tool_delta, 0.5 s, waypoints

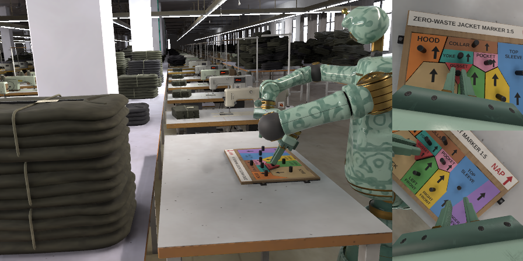R 294 402 1587, -14 95 -27, -88 1 48, 28. L 295 455 1386, -48 88 3, 7 0 100, 13. Base. Camera 491, -1 23 97, 100 3 0

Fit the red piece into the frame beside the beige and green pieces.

R500500500 L497500507500500500487 B500500500
